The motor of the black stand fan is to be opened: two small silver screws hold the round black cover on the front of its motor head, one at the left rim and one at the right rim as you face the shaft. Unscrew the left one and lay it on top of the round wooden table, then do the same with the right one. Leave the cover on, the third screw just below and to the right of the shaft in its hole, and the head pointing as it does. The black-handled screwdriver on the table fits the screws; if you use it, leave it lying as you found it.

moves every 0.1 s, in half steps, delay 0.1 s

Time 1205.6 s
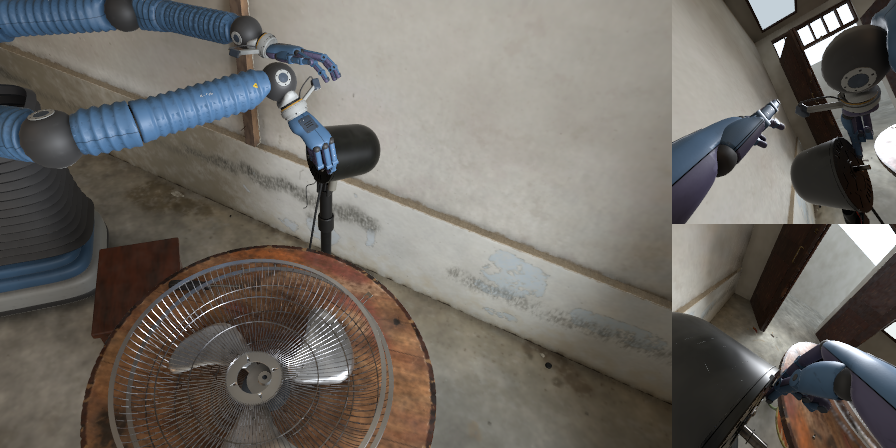C546 R505694480519598504562491422000t518538644i515560643m506535581r491531570e366648443 L490671529543572446421559517000t562380584i533372636m482361634r480375635e343662624

hold
R498496501
hold
hold
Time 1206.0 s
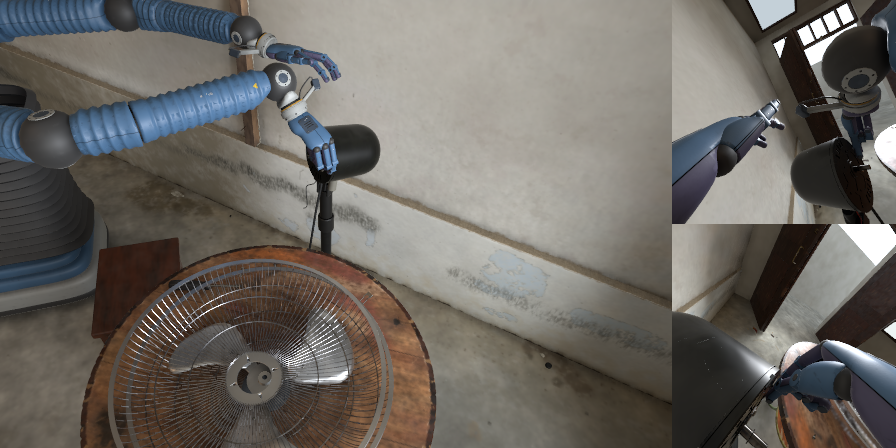C546 R505694480519598504562491422000t518538644i515560643m506535581r491531570e367648443 L490671529543572446421559517000t562380584i533372636m482361634r480375635e343662624

hold
hold
hold
hold
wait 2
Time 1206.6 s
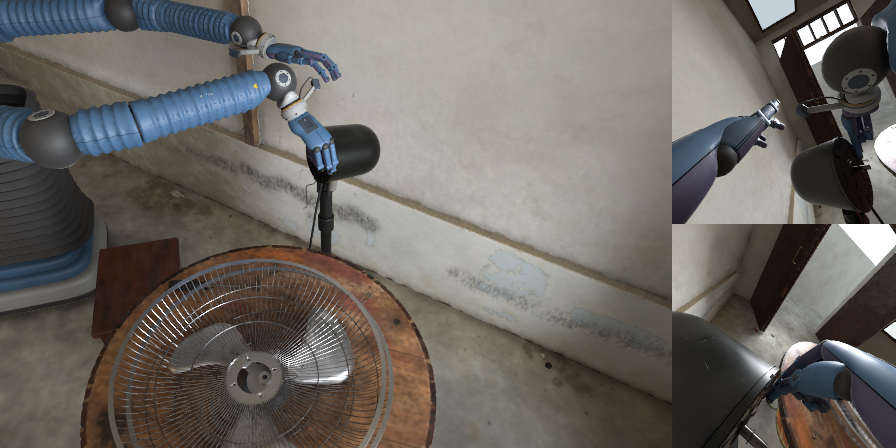C546 R505694480519598504562491422000t518538644i515560643m506535581r491531570e367648443 L490671529543572446421559517000t562380584i533372636m482361634r480375635e343662624

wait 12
R496494502
hold
R496494500
R496494500
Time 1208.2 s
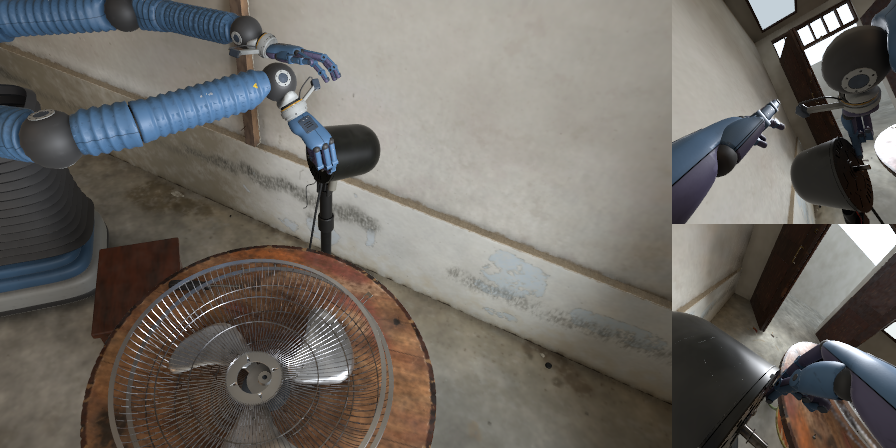C546 R505694480519598504562491422000t518538644i515560643m506535581r491531570e366648443 L490671529543572446421559517000t562380584i533372636m482361634r480375635e343662624

R496494500
hold
hold
hold
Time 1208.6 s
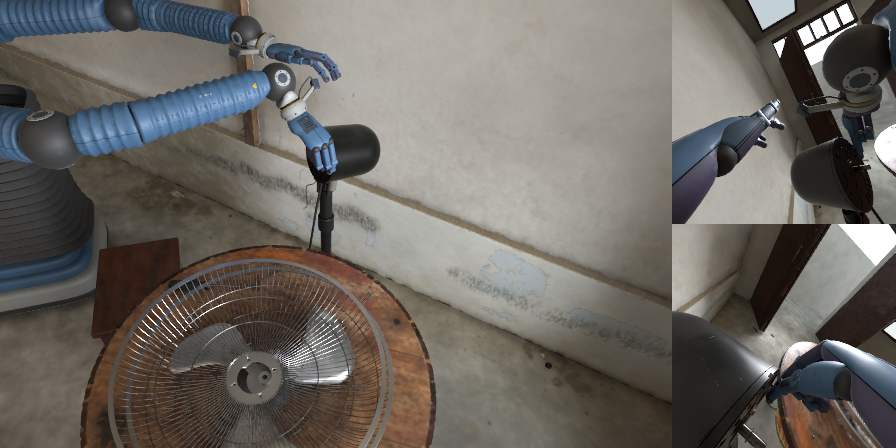C546 R505694480519598504562491422000t518538644i515560643m506535581r491531570e366648442 L490671529543572446421559517000t562380584i533372636m482361634r480375635e343662624

hold
hold
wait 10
R496494502
hold
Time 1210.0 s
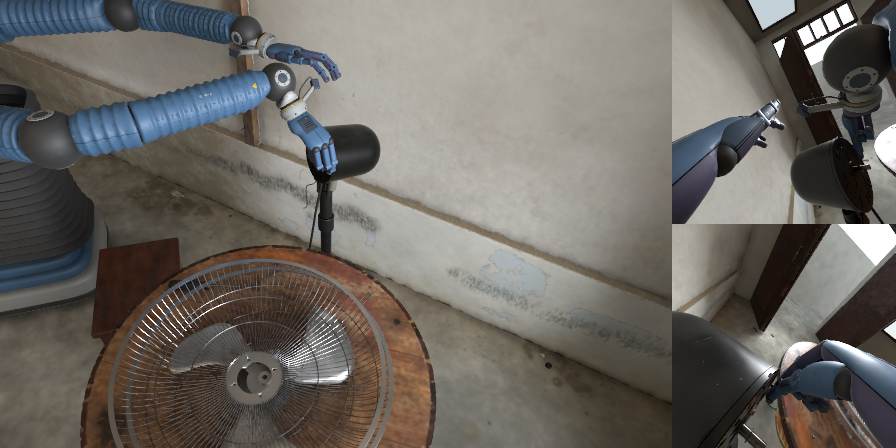C546 R505694480519598504562491422000t518538644i515560643m506535581r491531570e366648442 L490671529543572446421559517000t562380584i533372636m482361634r480375635e343662624

R496494500
hold
hold
hold
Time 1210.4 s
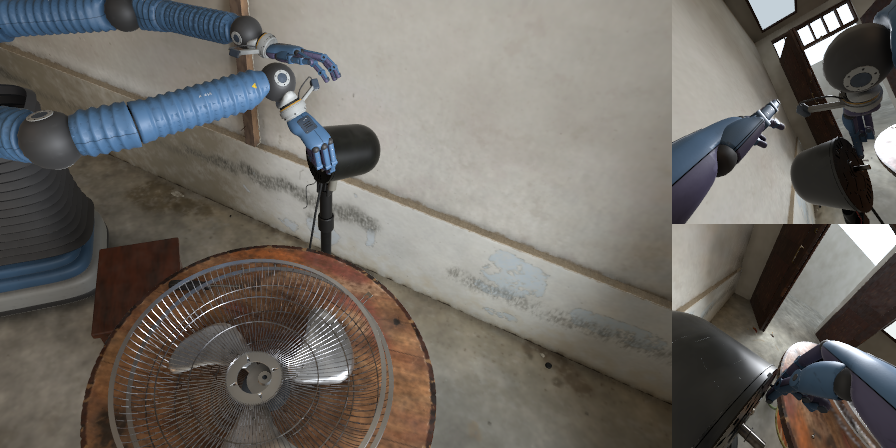C546 R505694479519598504562491422000t518538644i515560643m506535581r491531570e366648442 L490671529543572446421559517000t562380584i533372636m482361634r480375635e343662624

hold
R496496502
hold
hold
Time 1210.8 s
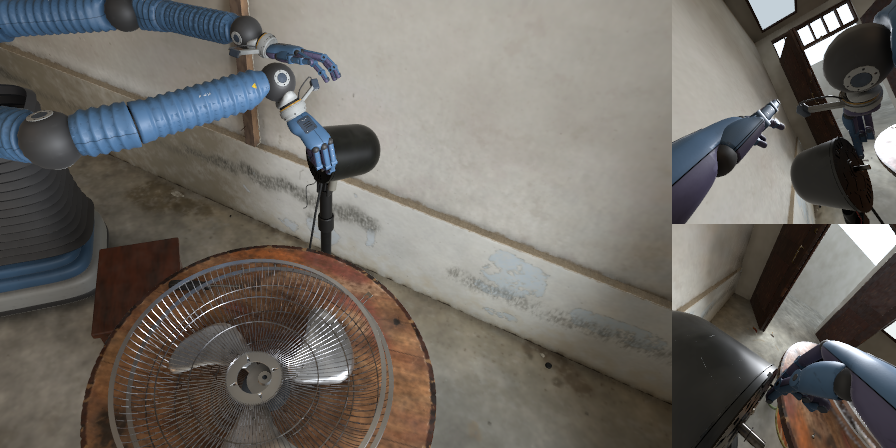C546 R504694479519598504562491422000t518538644i515560643m506535581r491531570e366648442 L490671529543572446421559517000t562380584i533372636m482361634r480375635e343662624

hold
hold
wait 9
R496494502
hold
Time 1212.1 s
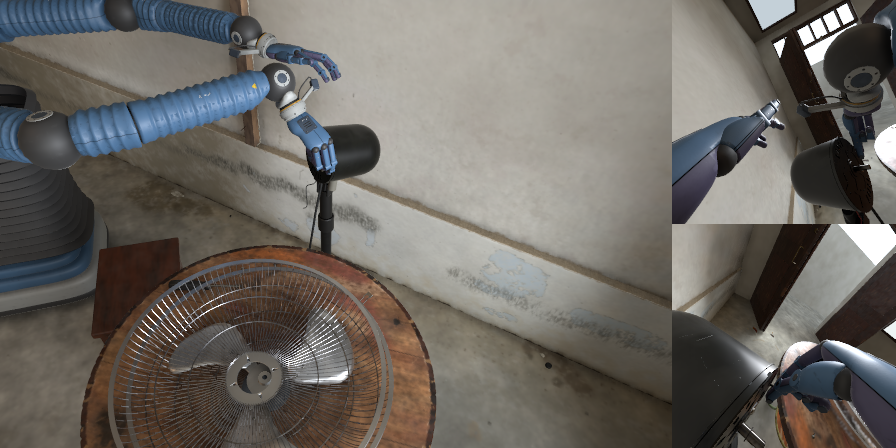C546 R504694479519598504562491422000t518538644i515560643m506535581r491531570e366648442 L490671529543572446421559517000t562380584i533372636m482361634r480375635e343662624

R496494500
R494494500t499501500
R493494499
R493494499
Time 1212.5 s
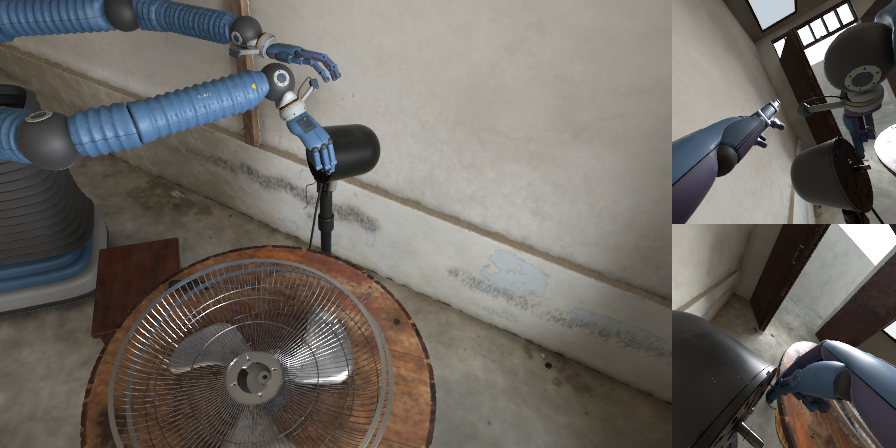C546 R504694479519598504562491422000t518538644i515560643m506535581r491531570e366648441 L490671529543572446421559517000t562380584i533372636m482361634r480375635e343662624

R493494499
R490494498t499502500e505500507
R488492496
R485490495 L492494501
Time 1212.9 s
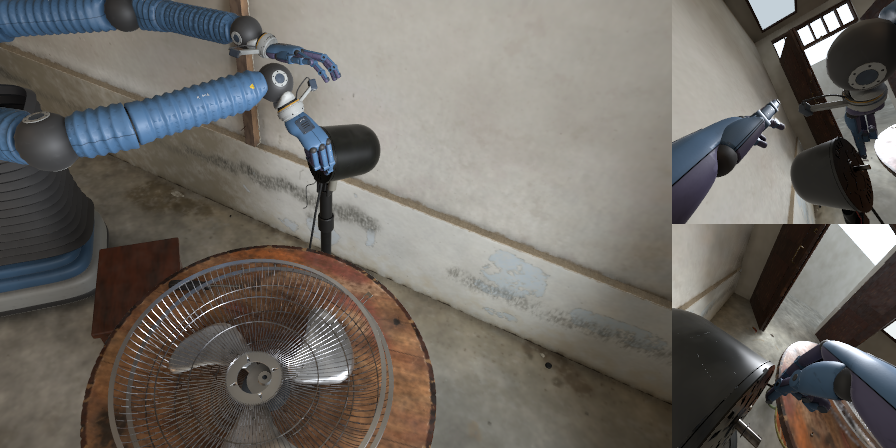C546 R503694479519598504562491422000t518538644i515560643m506535581r491531570e365648440 L490671529543572446421559517000t562380584i533372636m482361634r480375635e343662624

R484494493
R487496488
R483496481
R480498473
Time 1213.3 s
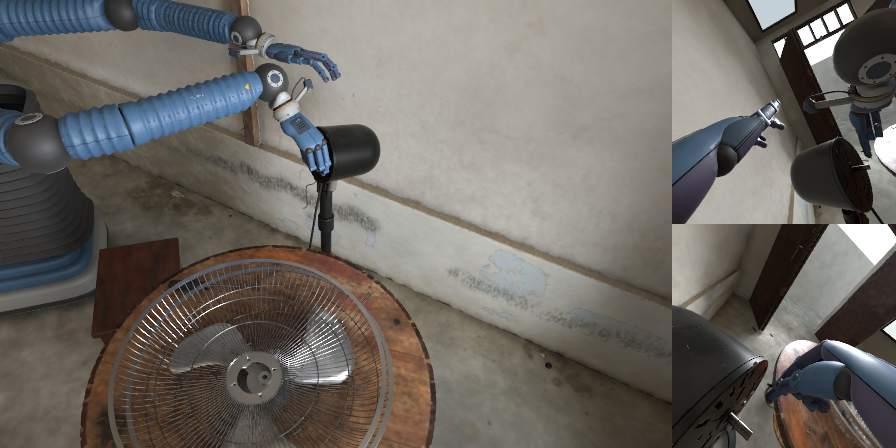C546 R501693477519598504562491422000t518538644i515560643m506535581r491531570e363647437 L489671529543572446421559517000t562380584i533372636m482361634r480375635e343662624

R477506466499498503500
R478516457499498507500
R479526455499500507500
R481530454499502507500
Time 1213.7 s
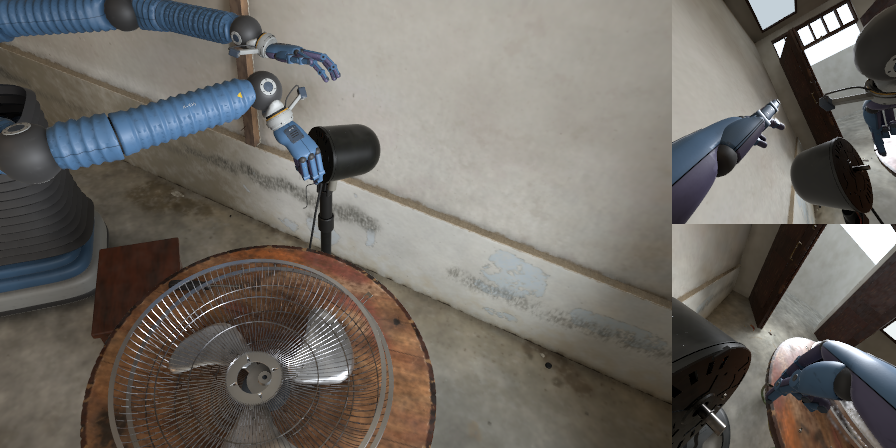C546 R496696470517598504563492422000t518538644i515560643m506535581r491531570e360649430 L489671529543572446421559517000t562380584i533372636m482361634r480375635e343662624

R481532454499500507500e496518484
R481530454499500507500e497516486
R481528454499500507500e494518485
R481532454498500510500e495522489
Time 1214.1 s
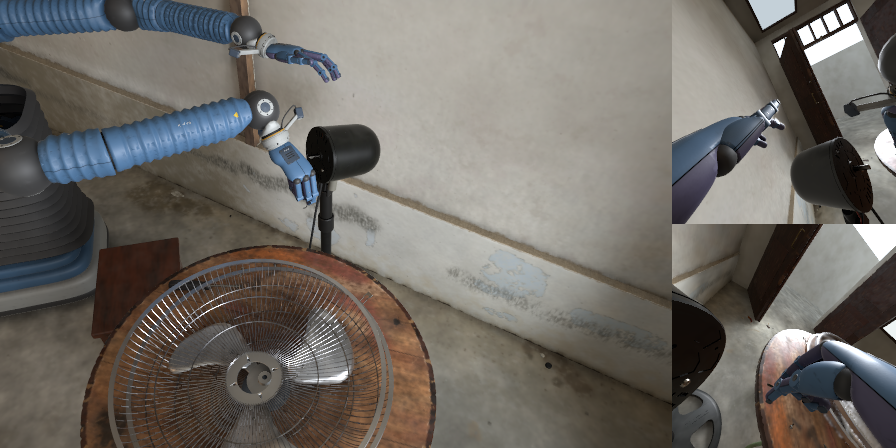C546 R493703459512599503562495422000t518538644i515560643m506535581r491531570e357651424 L489671529543572446421559517000t562380584i533372636m482361634r480375635e343662624

R483532453498500510500e496518491
R481530454499500507500
R480532452499500507500
R483532453499500507500
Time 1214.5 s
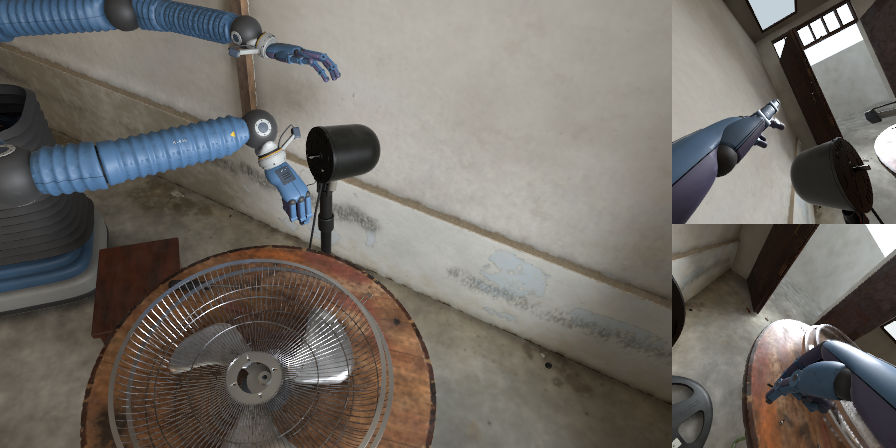C546 R489711449506600501563497422000t518538644i515560643m506535581r491531570e354654419 L489671529543572446421559517000t562380584i533372636m482361634r480375635e343662624

R483534459499500507500
R484538461498500505500
R488538470499500503500
R492538482
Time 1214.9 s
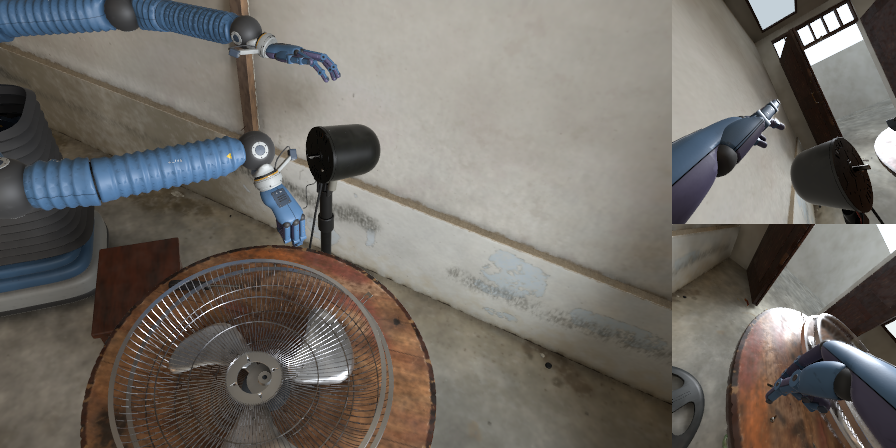C546 R485720440501600501563500422000t518538644i515560643m506535581r491531570e352658415 L489671529543572446421559517000t562380584i533372636m482361634r480375635e343662624

R495534489e507518506
R497528493e511512511
R496520495
R496512495500500500500
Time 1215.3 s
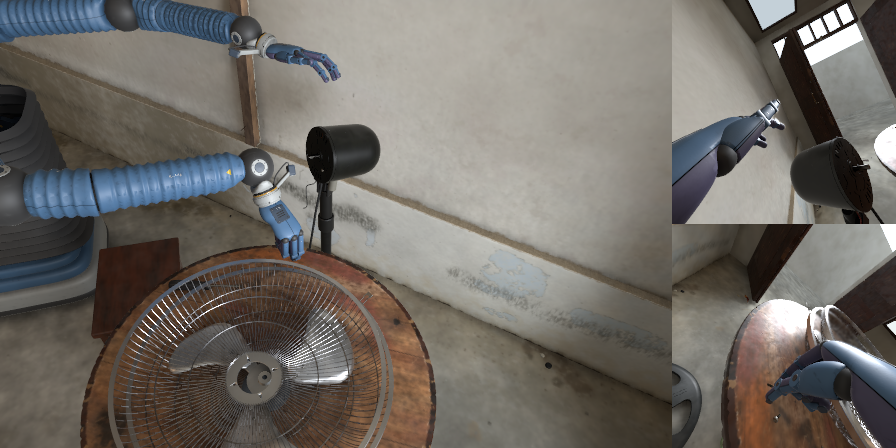C546 R484728437500600500563500422000t518538644i515560643m506535581r491531570e351660414 L489671529543572446421559517000t562380584i533372636m482361634r480375635e343662624

hold
R498498501
hold
hold
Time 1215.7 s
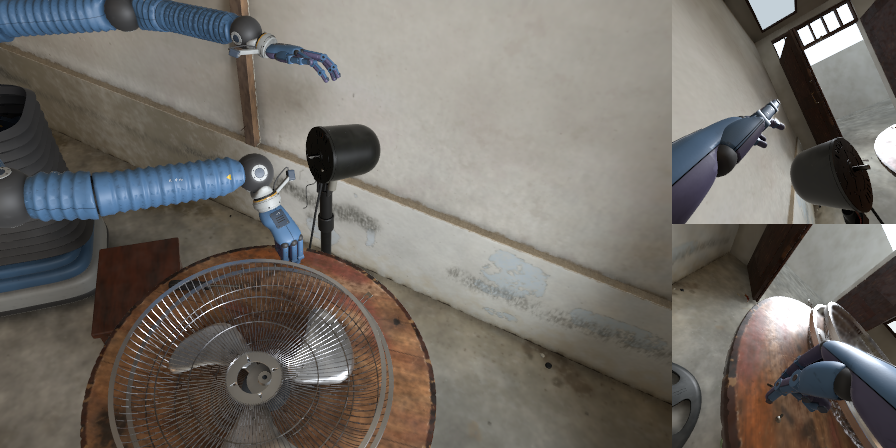C546 R484730436500600500563500422000t518538644i515560643m506535581r491531570e351661413 L489671529543572446421559517000t562380584i533372636m482361634r480375635e343662624

hold
R498498501
R498502501
R496504502
R496504502
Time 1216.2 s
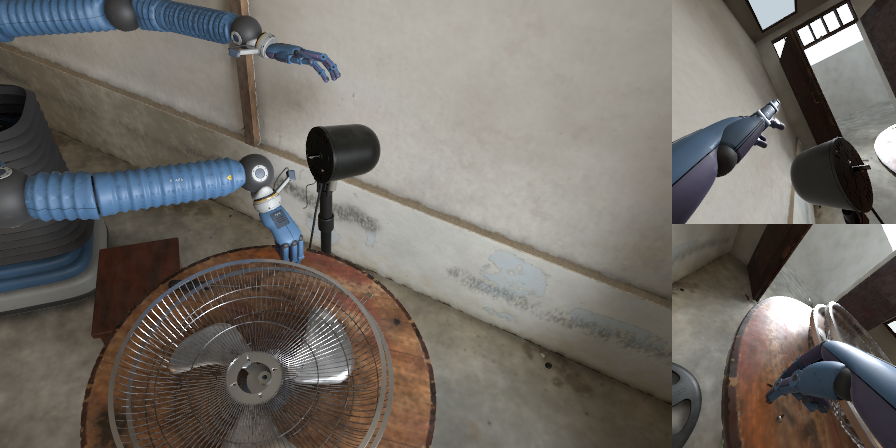C546 R484731436500600500563500422000t518538644i515560643m506535581r491531570e351661413 L489671529543572446421559517000t562380584i533372636m482361634r480375635e343662624

R498502501
R498502501
R498500501
R498500501
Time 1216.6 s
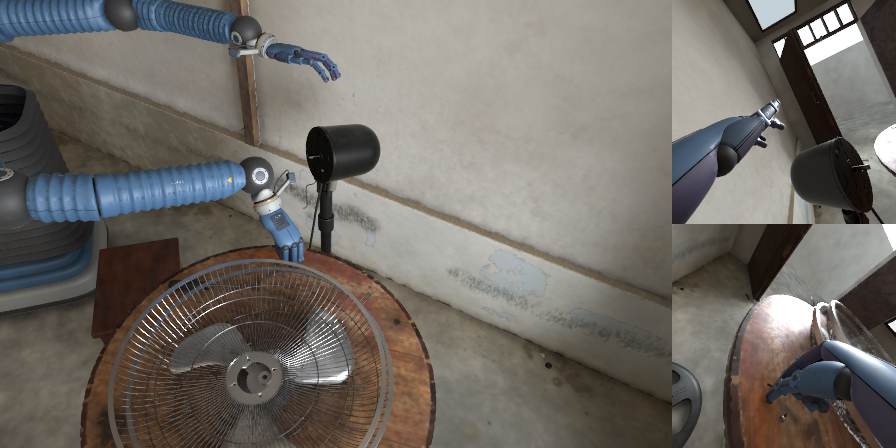C546 R484733436500600500563500422000t518538644i515560643m506535581r491531570e351662413 L489671529543572446421559517000t562380584i533372636m482361634r480375635e343662624

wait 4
R496496502
hold
hold
R498496501
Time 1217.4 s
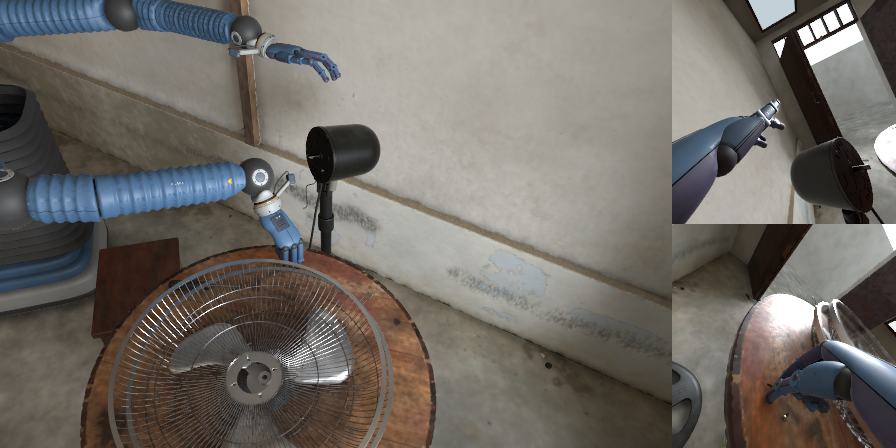C546 R484734436500600500563500422000t518538644i515560643m506535581r491531570e351662413 L489671529543572446421559517000t562380584i533372636m482361634r480375635e343662624

hold
hold
Rt499492500i500499500
Ri500499500
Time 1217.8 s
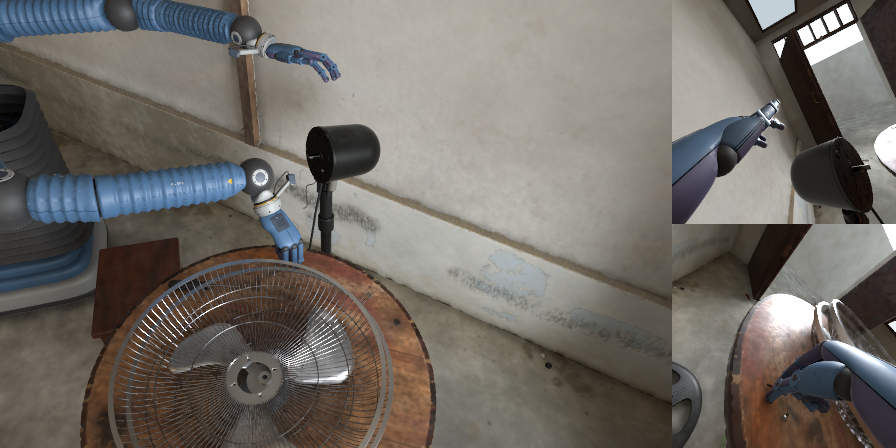C546 R484734436500600500563500422000t518538644i515560643m506535581r491531570e351663413 L489671529543572446421559517000t562380584i533372636m482361634r480375635e343662624

Rt499492500i500501500
Rt499494500i500501500
hold
Rt499495500
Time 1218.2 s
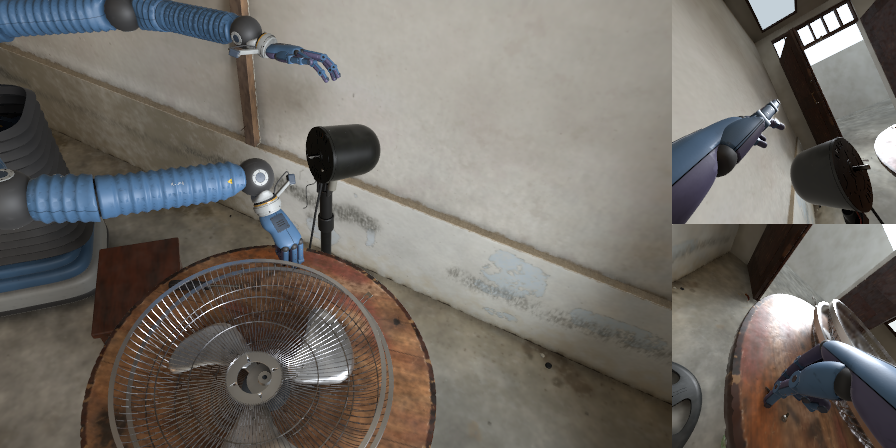C546 R484734436500600500563500422000t517532644i515559643m506534581r491531570e351663413 L489671529543572446421559517000t562380584i533372636m482361634r480375635e343662624

Rt499495500
Rt499495500
Rt499495500
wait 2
R496482502
R496466502
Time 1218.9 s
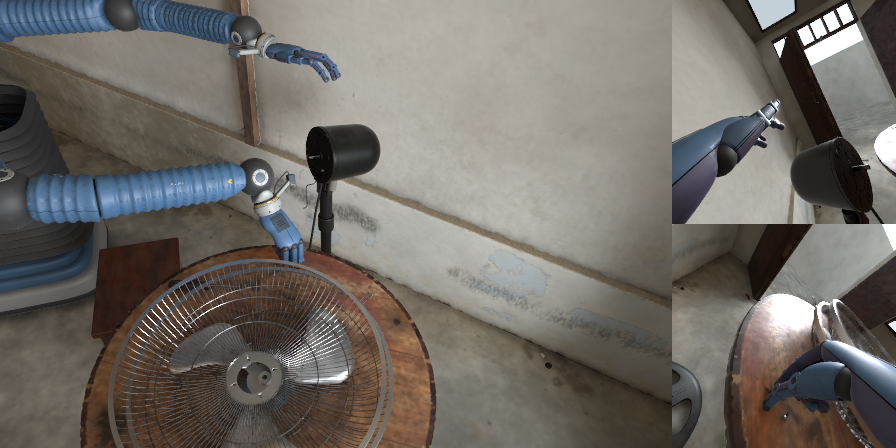C546 R484734436500600500563500422004t517528644i515560643m506534581r491531570e351663413 L489671529543572446421559517000t562380584i533372636m482361634r480375635e343662624

R493448503t499495500
R490440506t499495500e500484504
R492458506t499495500
R495480504t499495500
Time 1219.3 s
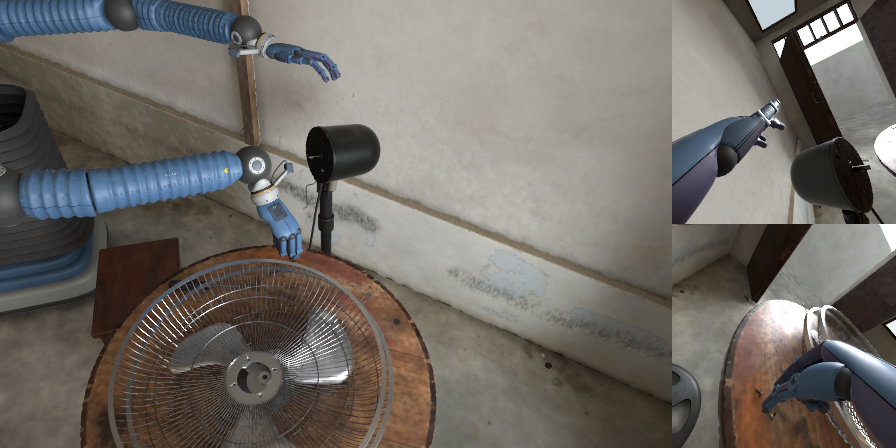C546 R483724436501600501563500422006t517526644i515560643m506534581r491531570e350660412 L489671529543572446421559517000t562380584i533372636m482361634r480375635e343662624

R496498502t499496500
hold
hold
hold
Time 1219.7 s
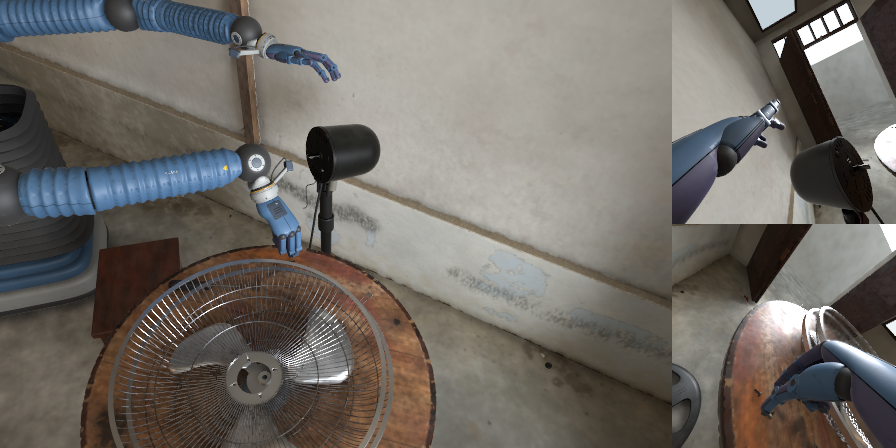C546 R483724437500600500563500422009t516523644i515560643m506534581r491531570e350659412 L489671529543572446421559517000t562380584i533372636m482361634r480375635e343662624

hold
hold
R490474508 L493478503
R482454518500496500500 L489456505
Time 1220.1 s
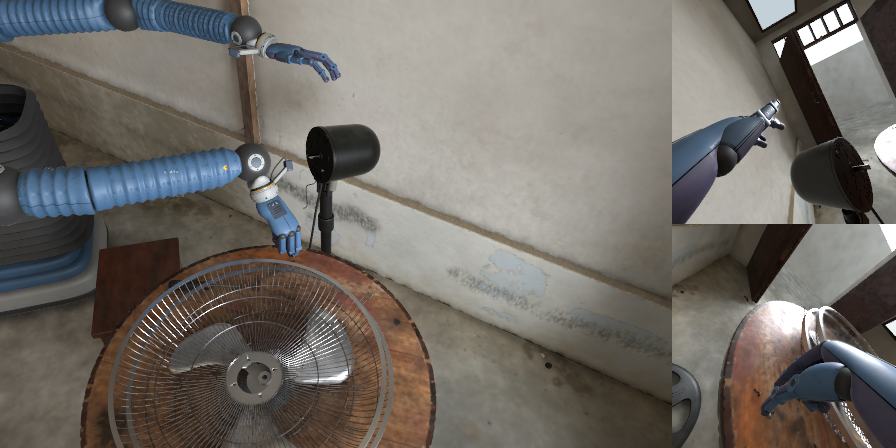C546 R483724437500600500563500422009t516523644i515560643m506534581r491531570e350659412 L489671529543572446421559517000t562380584i533372636m482361634r480375635e343662624

R464450545500484500500 L484428509
R449462566500472500500e481494480 L483414511e496458484
R441482578500466500500e479498476 L483408511e495448483
R441494583500462500500e481504480 L485404511e493452477
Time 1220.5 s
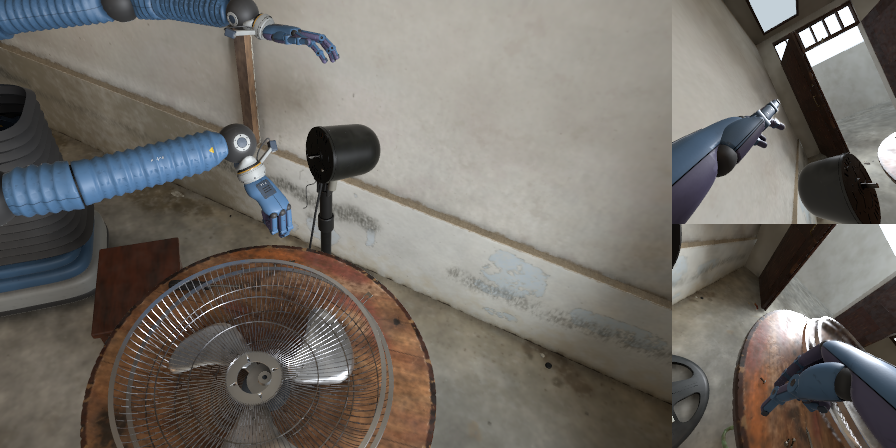C546 R475715447501600500573500432009t516523644i515560643m506534581r491531570e346657408 L488656530543572446421559517000t562380584i533372636m482361634r480375635e342655625

R441504583500462500500e486510482 L485410511
R442502585501462502500e487506484 L485406511
R439502583501462502500 L484414509
R440502585501462502500 L487424510
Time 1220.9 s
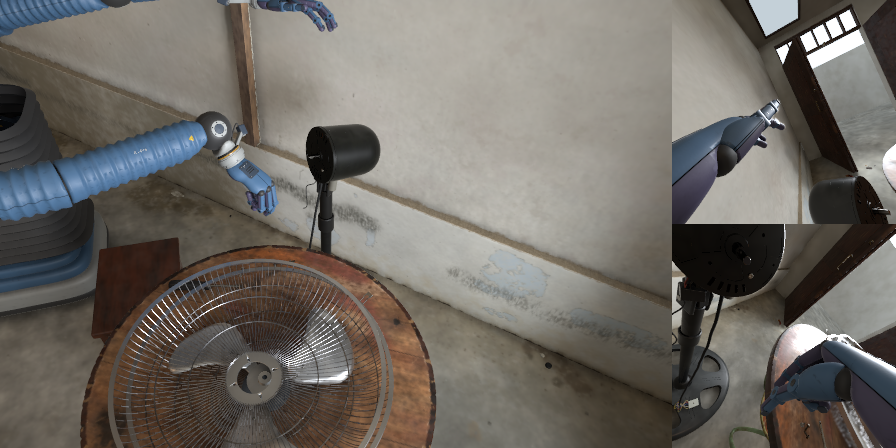C546 R463717465500600500589500455009t516523644i515560643m506534581r491531570e341657403 L485637532543572446421559517000t562380584i533372636m482361634r480375635e340644624

R444512584500464500500e501510497 L488440507e496476469
R448530578500470500500e503510501 L490458506e496476474
R461558564503486501500e513516510 L493474505
R475584549503500501500e524522521 L494490502
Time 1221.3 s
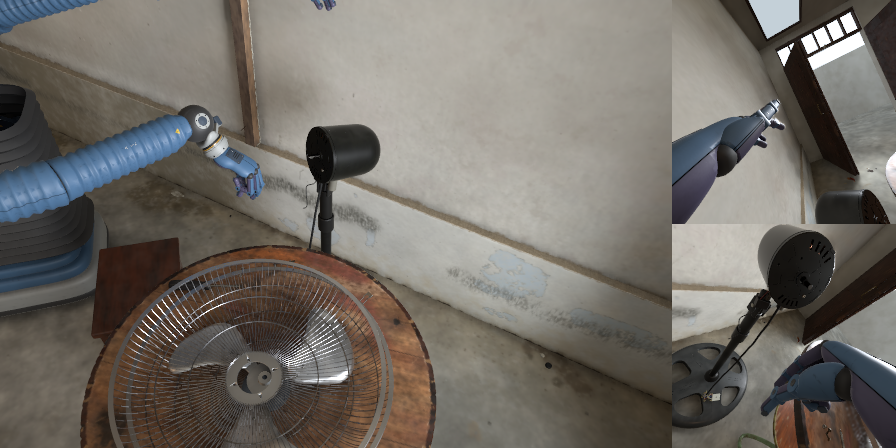C546 R452721482501600499597499477009t516523644i515560643m506534581r491531570e339658401 L484626533543572446421559517000t562380584i533372636m482361634r480375635e338636622

R484600539501508502500
R488600535500512500500
R487598536500512500500e537530537
R488600535502512499500e538534539
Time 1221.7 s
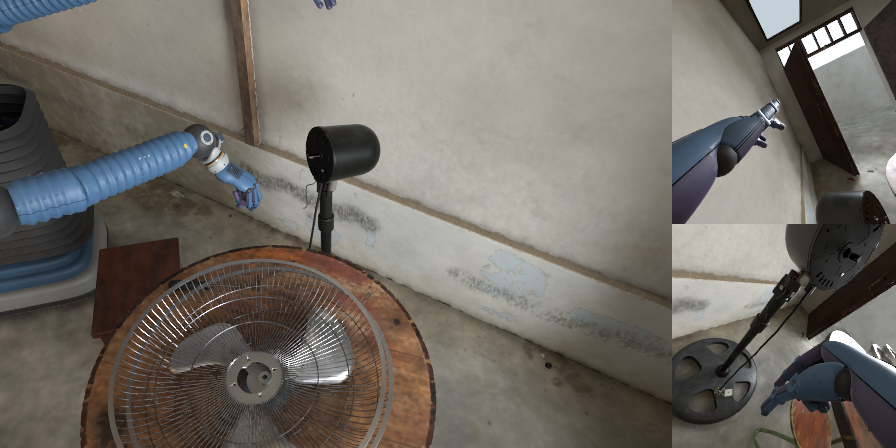C546 R449743490500600500596500471009t516523644i515560643m506534581r491531570e344663405 L484627533543572446421559517000t562380584i533372636m482361634r480375635e338636622

R492600534502514499500e536534539
R498604527502514499500e537542543 L494496502
R507598523503514497500e535544544
R511604517503516497500e537552548
